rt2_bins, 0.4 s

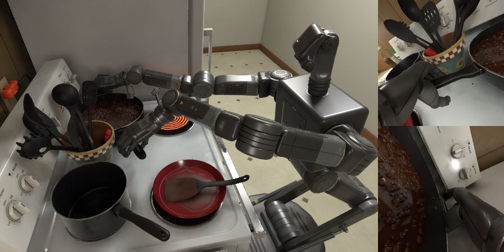R 855 -425 66, 52 -38 -77, 85 20 48, 89, tips 15 -5 125, 24 99 125, 6 99 125, -10 40 66, -22 39 59. L 695 -22 73, 30 -7 -95, -90 -36 -26, 58, tips 15 -10 124, 21 -83 126, 4 -84 125, -13 -83 121, -28 -86 109. Camera 623 647 655, -15 -78 -61, -98 19 0

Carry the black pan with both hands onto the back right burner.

0 116 137 152 128 128 128 16 128 128 128 128 128 128 128 128 128 128 128 128 128 128 128 124 128 152 128 128 128 100 128 128 128 128 128 128 128 128 128 128 128 128 128 128 128
